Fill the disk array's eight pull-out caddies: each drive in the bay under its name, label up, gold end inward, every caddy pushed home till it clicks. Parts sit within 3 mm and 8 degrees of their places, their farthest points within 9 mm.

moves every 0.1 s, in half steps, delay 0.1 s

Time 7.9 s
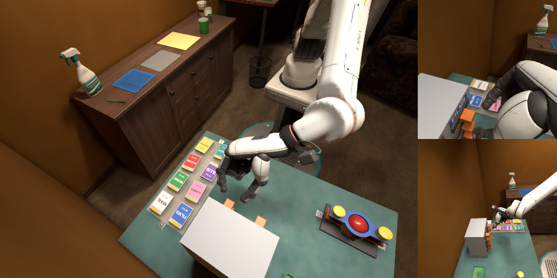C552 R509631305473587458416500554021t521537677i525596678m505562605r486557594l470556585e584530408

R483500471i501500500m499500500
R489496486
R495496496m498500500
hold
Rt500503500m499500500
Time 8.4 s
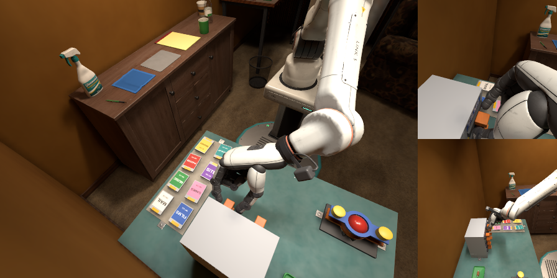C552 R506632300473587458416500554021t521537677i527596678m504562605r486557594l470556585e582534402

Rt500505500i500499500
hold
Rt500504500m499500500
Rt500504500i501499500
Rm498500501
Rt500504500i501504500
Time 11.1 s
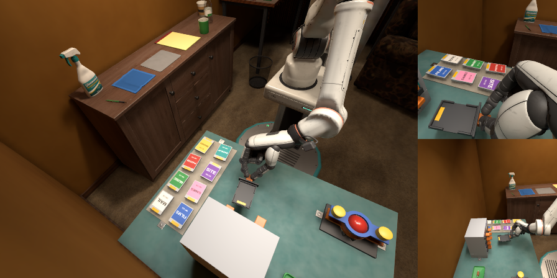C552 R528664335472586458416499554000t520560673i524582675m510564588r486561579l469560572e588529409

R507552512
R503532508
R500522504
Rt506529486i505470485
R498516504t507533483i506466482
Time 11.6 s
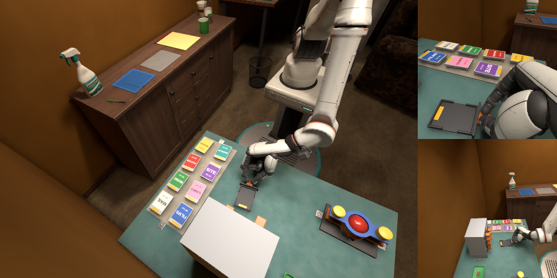C552 R529676337472586457416500554000t520560672i524583676m510564589r486561579l469560572e587534400

hold
Rt507533483
Rt507532485i507466483r499500500
Rt505521491i504476489m500500503r500499502l501499502
Rt503496501i501495498m499498509r500497509l501497507
Rt502479504i499510502m499496512r500499509l501497511
Rt502476505i499512503m499498511r500498511l501498509
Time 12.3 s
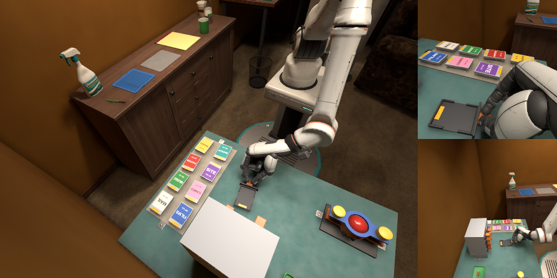C552 R529676337472586457416500554000t520559672i523583675m509563595r486559584l469557576e587534401

Rt500474505i497515503m500500507l501499505
R498508499t499482503i497511502m500500503r500498505l500500502
Rt499492501i499504501m500501503l500500502
R499498502t498495500i499503500
R499486502t498491500i499509500
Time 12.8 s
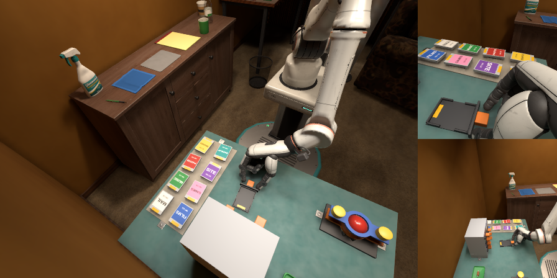C552 R529678337472586458416500554023t523534677i521596678m509561605r486557594l469556584e587535400

R499470502500498500500t498485499i500515499
R494458504504490502500t499490500i500512500
R486460502507482504500t500496500i500505500
R474472498509472504500t501502500
R466486497513462506500i500498500
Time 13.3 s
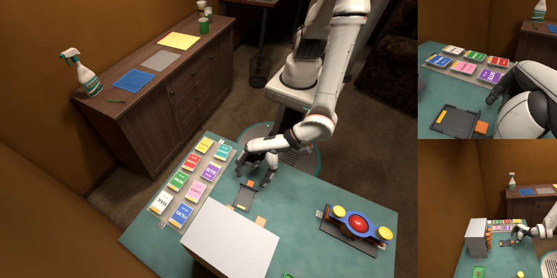C552 R527670337475588458411497545043t520522677i521610678m509562606r486557594l469556585e587531406

R463492498513458509500
R465494498513460511500
R467494499510462512500
R468494498507464512500
R470494498505466512500
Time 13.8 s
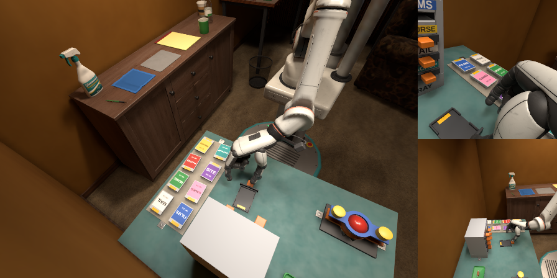C552 R518669336483591462401486509041t521524677i521609678m509562606r486557594l469556585e582528411

R472494497505466512500
R471494499505468512500
R474494498505470512500
R474496498503470513500
R474496498501472512500
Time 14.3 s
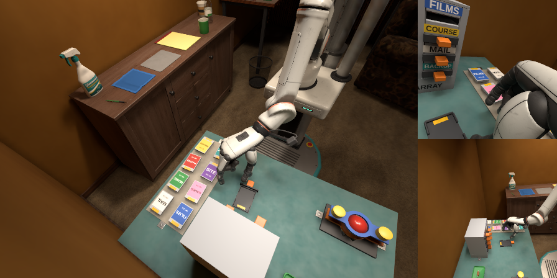C552 R511668335486592463406476477041t521524677i521609678m509562606r486557594l469556585e576528414

R476496499502472510500
R476496499501472512500
R476496499501472512500
R474496498501472512500
R474494498499470511500
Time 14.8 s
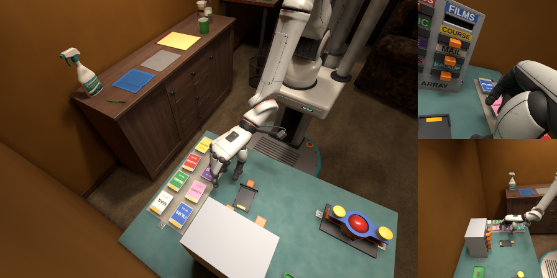C552 R504667334486591462420467450041t521524677i521609678m509562606r486557594l469556585e568530417

R477496497500470509500
R475498497500472509500
R473496496499470511500
R473496496499470511500
R473496496500470509500
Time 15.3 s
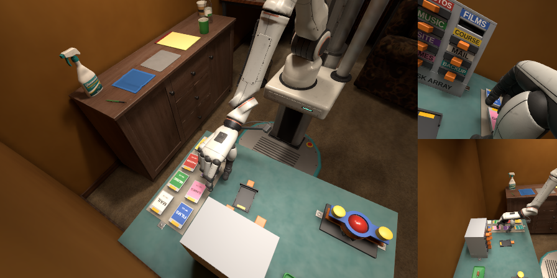C552 R497667332489591459440461430041t521524677i521609678m509562606r486557594l469556585e559533419

R472496493502468510500
R472498493502468510500
R471496490502468510500
R470496488503466508500
R469496487504464511500
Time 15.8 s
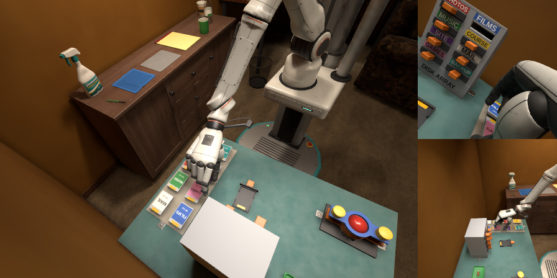C552 R490667329492591459465459416041t521524677i521609678m509562606r486557594l469556585e551537420

R469496485504462511500
R469496482505460512500
R466498479506458514500
R466498474507456517500
R465498472508456520500
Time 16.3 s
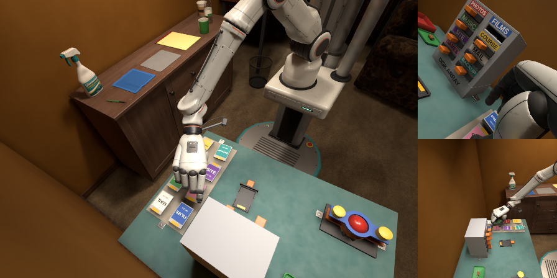C552 R481667324497592462504462408041t521524677i521609678m509562606r486557594l469556585e541546418

R465498472509454522500
R468500469509454522500
R471500468508456524500
R472500466506456528500
R472500466506458529500
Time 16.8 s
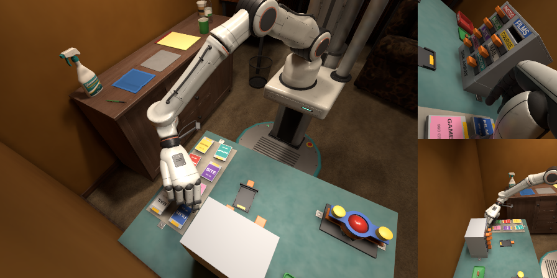C552 R472667316492595468550476417041t521524677i521609678m509562606r486557594l469556585e532561411

R475502465503458530500
R478502467501460530500
R481502471501464530500
R486500478500474522500
R492498485499482515500
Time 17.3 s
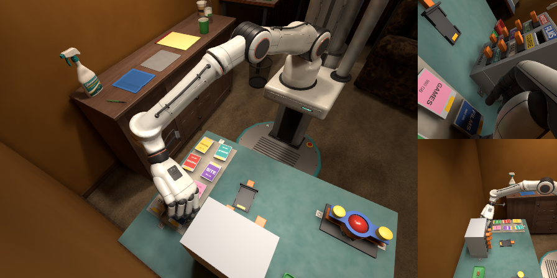C552 R465668307479592466581497442041t521524677i521609678m509562606r486557594l469556585e529578403

R494498495
hold
hold
hold
hold
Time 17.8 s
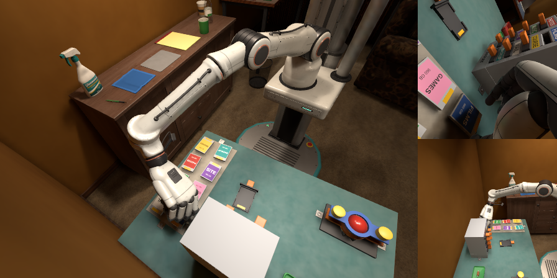C552 R463668306477591464584500446041t521524677i521609678m509562606r486557594l469556585e528582402

hold
R503498499
hold
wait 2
R505504507
R508514511
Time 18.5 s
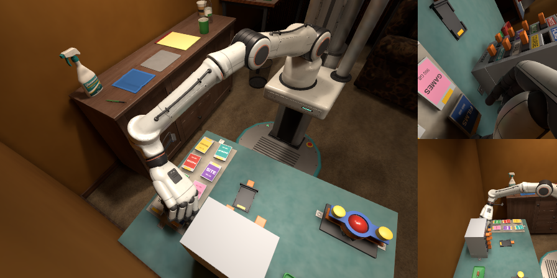C552 R463668305477591464584500446041t521524677i521609678m509562606r486557594l469556585e528582402

R509526513
R507532512
R505530509
R505522504
hold
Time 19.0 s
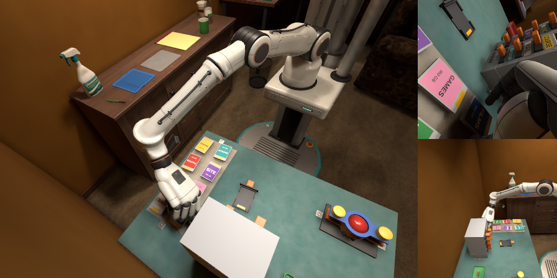C552 R465675308477591464584500446041t521524677i521609678m509562606r486557594l469556585e528581402

R502500501
hold
Rt500505500i500494500
hold
Rt500505500i500494500
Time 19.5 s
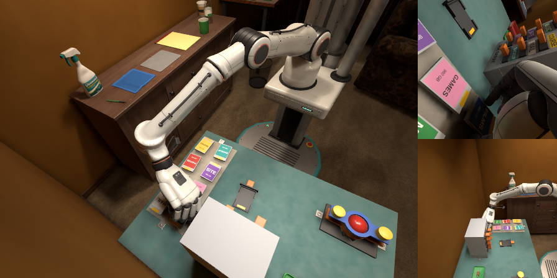C552 R465677308477591464584500446035t521527677i521605678m509562606r486557594l469556585e528581402

Rt500504500i500494500
Rt500504500i500494500
Rt500499500i500499500
Rt501506499i501493499m500500498r500500499l501500499
Rt501514498i502486497m500499495r500500496l501500496
Rt501520496i502481495
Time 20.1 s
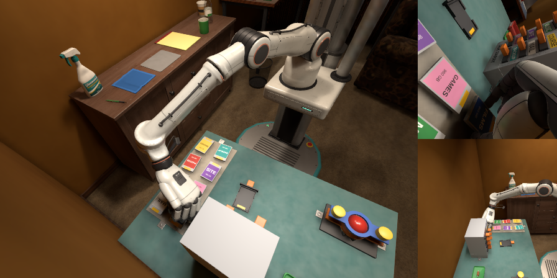C552 R465677308477591464584500446031t522529677i522601678m509562605r486557594l470556584e528581402

Rm500500495r500500496l501501496
R502490501t501520496i502481496m500500495r500500496l501501496
R501474503r500500496
R506464510m500500496r500501496l500501497
R516464521500498500500m500500496r500501496l500501497
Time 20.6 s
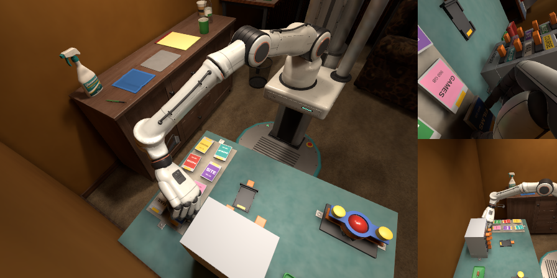C552 R465673308477591464584500446029t521531677i522600678m509562597r486557587l470557578e529580402

R530474539500496500500
R546488561500494500500m500500496r500501496l500501497
R561500570500492500500
R574502568501492498500m500501497r499501497l500501497
R589502555503492499500
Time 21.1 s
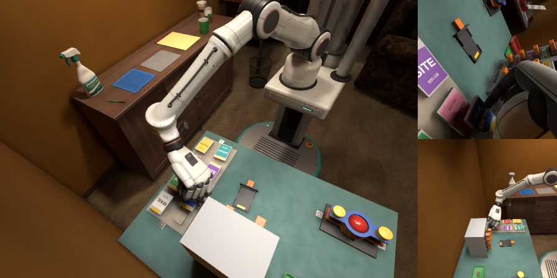C552 R477670321478590463586500450029t521531677i522600678m509562591r486558581l469559574e534562409

R600502532503492499500m500502498r499502499
R607502508501492498500
R611502492501492498500
R606502483503492499500t502520496r500502499
R603502477501492498500
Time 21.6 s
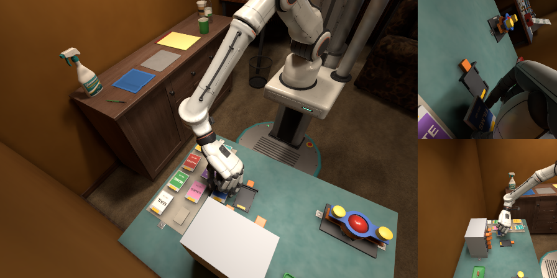C552 R507671325480590462590501456030t521531677i522600678m509564589r486560580l469559572e549544411

R589500477501494498500
R562498484501496498500
R534498490499496497500
R513500497
hold
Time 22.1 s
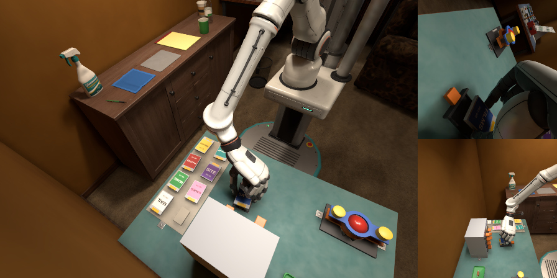C552 R522671321482591462591501459030t522531677i522600678m509564589r486561579l469559572e555541409

R499498502
hold
R501502503500502500500
R502510505498508499500
R504518506498510499500
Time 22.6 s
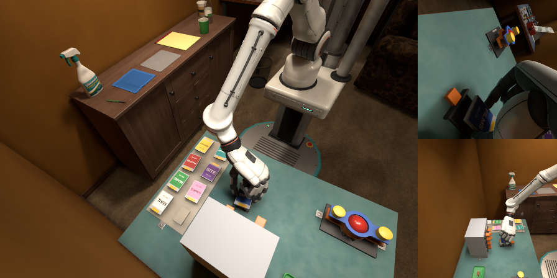C552 R522672321482591462590500457030t522531677i522600678m509564589r486561579l469559572e554541409

R505524509500508500500
R504524506499506502500
R503518504
R501510503t501511498i501489498
Rt500501500i500499500
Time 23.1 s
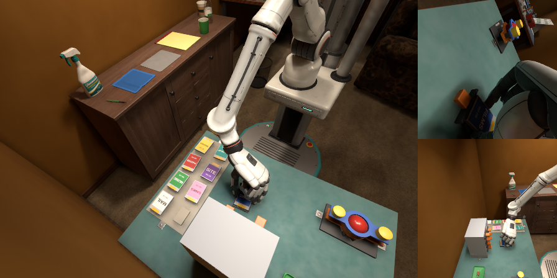C552 R522678322480590462588500453030t522530677i522600678m509564589r486561579l469559572e554542408

Rt500499500i500501500
Rt500499500i500502500
Rt500499500i500502500
Rt500498500i500503500
Rt500495500i500507500m500499505r500499502l500499502
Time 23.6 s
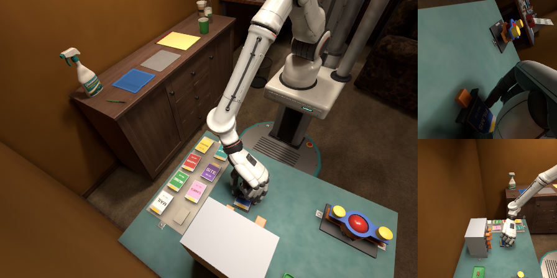C552 R522678322480590462588500453034t521528677i521602678m509564589r486561579l469559572e553542408

Rt500495500i500508500m500498510r500497509l501497508
Rm500498512r500499507l500499506
Rt500499500i500504500m500499510r500499504l500499503
R502492501t500501500m500500506r500498505l501498504
R502478501m500500504r500497505l501498505
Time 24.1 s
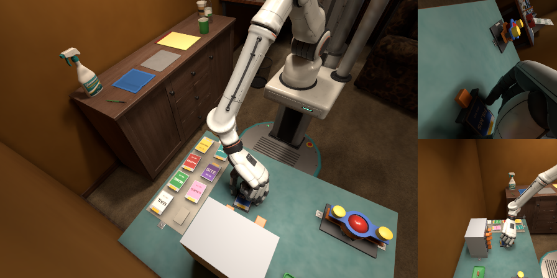C552 R522678322480590462588500453041t521523677i521610678m509561602r486559587l469557578e553542408

R501466503500504496500t500507500i500495500r500499506l501499506
R500464504501514489500t500512500i500488500
R501474507502524483500t500511500i500488500
R500484509502532474500t500504500i500495500
R501490512500538469500t500499500i500499500
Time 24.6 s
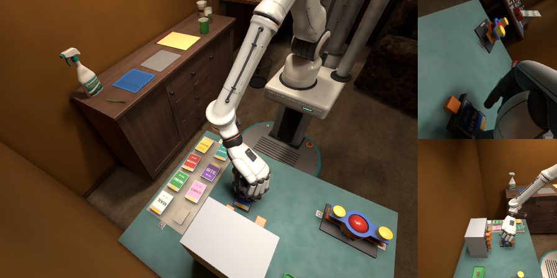C552 R523671323486593466579490439024t521535677i521600678m509561605r486557594l470555585e555539412

R502494514496538467500t501505499i501493499m500500499r500500499l501500499
R504494515492540467500t500501500i500498500m500500501r500500501l501500500
R504494515489540468500t500503499i500497499m500501500r499500500
R503496517490540471500t500509498i500492498m500501497r500501497l500501498
R504496515490542475500t500501500i500498500m500501500r500500499l500501500
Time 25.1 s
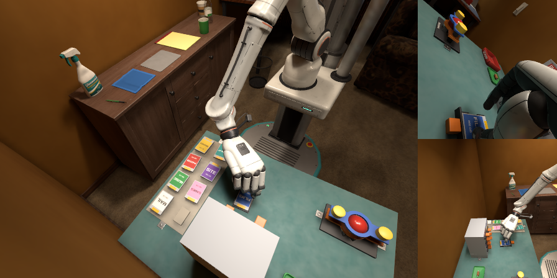C552 R524670326500593463549468419021t522537676i522597678m509562605r486557594l470555585e553538415

R506498514493546479500t500506499i500493499m500500498r500500498l500500498
R507498512496546480500t499495501i499504501m500500503r500500502l500499501
R507498512497546483500t500496501r500500502
R507498512498546486500
R508500511500544487500
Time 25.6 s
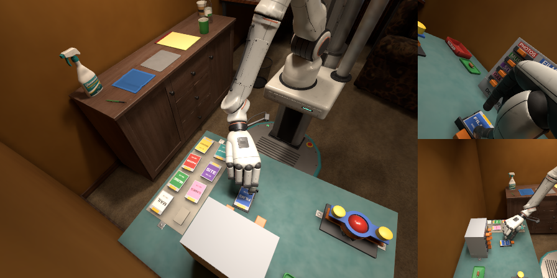C552 R525669330500591459498459409020t521538676i521596678m509562606r486557594l469555584e558533419

R507500508502542487500
R505500507502542487500
R507500508501540489500
R507500508501538489500
R505500507501538489500
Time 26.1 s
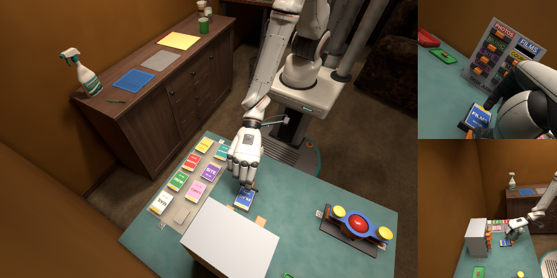C552 R527670332496592460459462417021t521537677i521596678m509562606r486557594l469555584e566529418

R505498507501536489500
R506498505501536489500
R505500504501536489500
R505500504499536488500
R505500504498534490500
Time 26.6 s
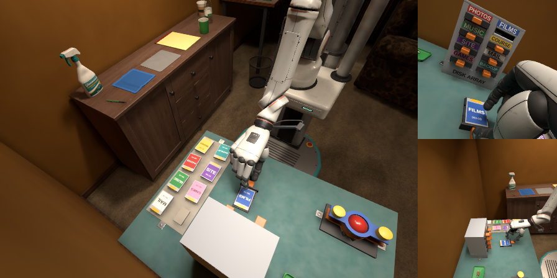C552 R527670333494592462431468435021t521537677i521596678m509562606r486557594l469555584e573528417

R505500504498534490500
R505500504498534490500
R504500506496534489500
R504500506496534489500
R503500504496536489500
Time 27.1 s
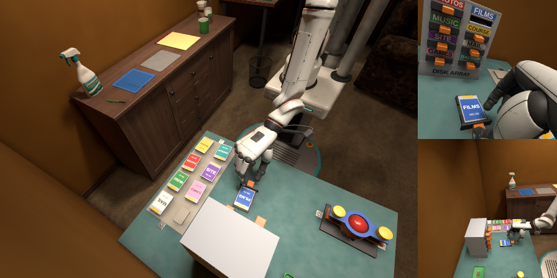C552 R528671335491592462411475461021t521537677i521596678m509562606r486557594l469555584e579527415

R503500504495536488500
R505502504495536488500
R504502506493538488500
R504500506493538488500
R504502506492540489500
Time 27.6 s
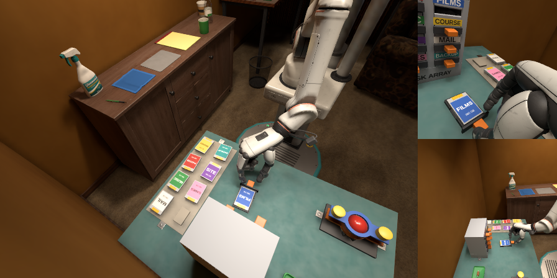C552 R529671337488591460401485496021t521537677i521596678m509562606r486557594l469555584e583527413

R504502506490544488500
R505504507488544488500
R504502506487544489500
R504502506488538492500
R503502504491530496500
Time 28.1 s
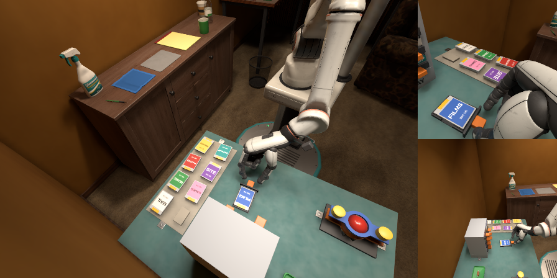C552 R530672338479587456408498539021t521537677i521596678m509562606r486557594l469555584e587529408

R501500503495516497500
R499498502498506499500
R499498502
hold
hold
hold
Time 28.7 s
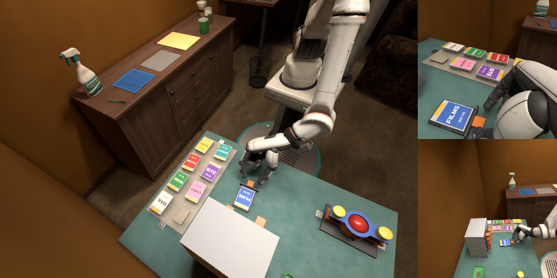C552 R530672338477587456411500546021t521537677i521596678m509562606r486557594l469555584e588530407

hold
R497498501
hold
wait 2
R498512499
R495524496
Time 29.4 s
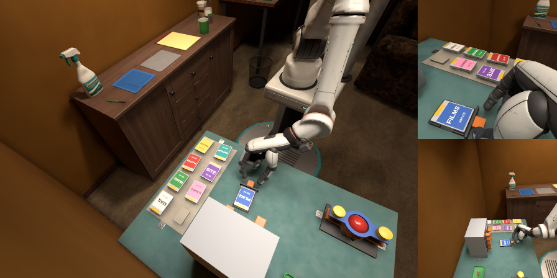C552 R530673338477587456411500546021t521537677i521596678m509562606r486557594l469555584e587530407

R495528493
R496524494
R498514499
hold
hold
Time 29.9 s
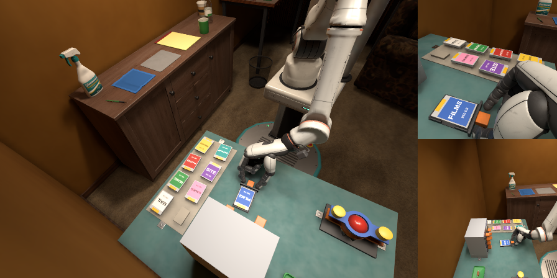C552 R529678337477587455411500546020t523538676i521596678m509562606r486557594l469555584e586534401

Rt498499500
R499500502t498502500i500499500
Rt499505500i500497500
Rt499504500
Rt499505500i500496500
Rt499504500i500496500
Rt499504500
Rt499505500i500496500
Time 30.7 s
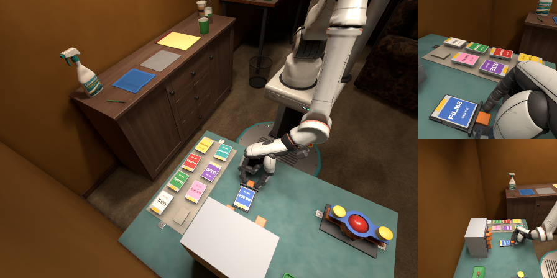C552 R529678336477587455411500546014t523541677i522592678m509562606r486557594l469555584e586534401

Rt498505500i500496501
Rt498505499i500496500
Rt498506499i500495500
Rt499506498i501494498m499500499r500500499
R501500503t500515496i502485496m500500496r500500496l501501497
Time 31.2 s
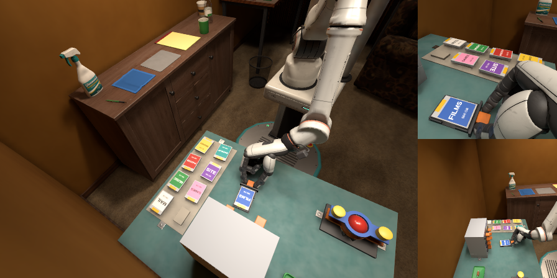C552 R529678336477587455411500546008t523545677i522588679m509562606r486557594l469555584e586534401

Rt501524492i504477491m500499495l501501496
Rt501526491i504476491m500500495r500500496
R498498504i504476491m500500495r500500496l501501496
R500488504497500501500m500500496r500500496
R499472502494500504500t501519494i503482494m500500496r500501496l501501497
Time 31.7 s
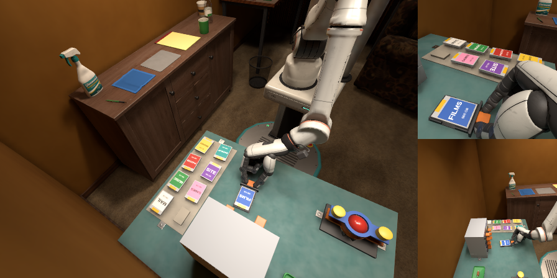C552 R529678337477587456411500546006t523547677i522586678m509562600r486557589l470556580e586534401

R496452500492498503500t501512497i502489497m500500496r500501496l500501497
R489434499492496503500m500500496r500501496l500501497
R482418496494494504500m500500496r499501496l500501497
R476410490496490503500t501515496i502486496m500500496r499501497l500501497
R474408489496488503500t501517495i502484495m500501496r499501497
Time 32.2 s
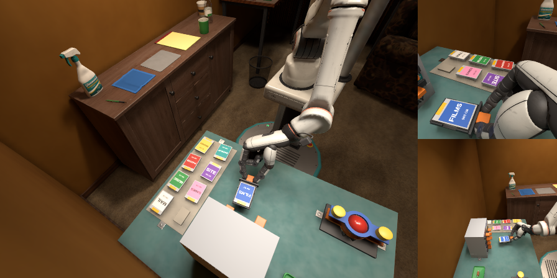C552 R526662335476583450410500543007t522546677i522586678m509563593r486558582l470558574e588525416

R471406490496488503500t502520494i503481494m500501497r500502498
R473408491496490503500t502522493i503478492l500501499
R475410488495490502500t503524492i504476491r500502499
R478428480496492500500t503525492i504475491
R478446472497494501500
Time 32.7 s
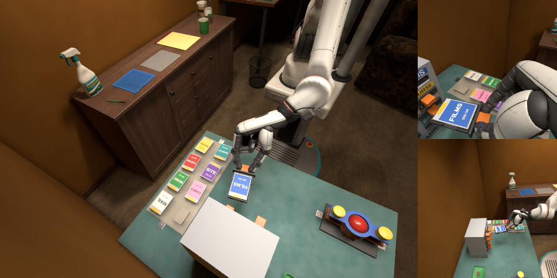C552 R519638331481581445406500533007t522547677i522586678m509564590r486560580l469560572e590519433

R482468469i504476491
R488482474
R495492487
hold
R501498503
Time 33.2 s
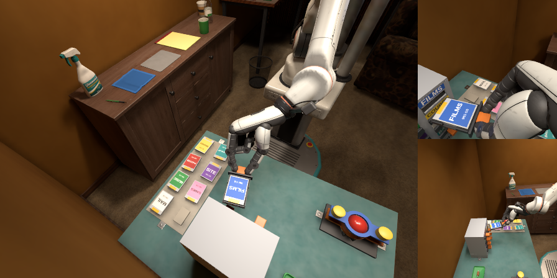C552 R516632325482581444405500531007t523547677i522586678m509564590r486561579l469560572e589519431

hold
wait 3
R501498503
hold
hold
R492498489
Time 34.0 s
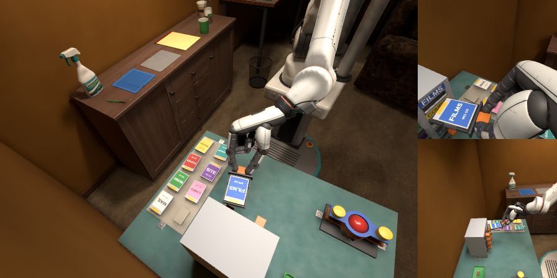C552 R516632325482581444405500531007t523547677i522586678m509564590r486561579l469560572e589519431

R485496477502500501500
R486496478502504501500
R493498488500512500500
R497498492500518500500
R498498490500520500500
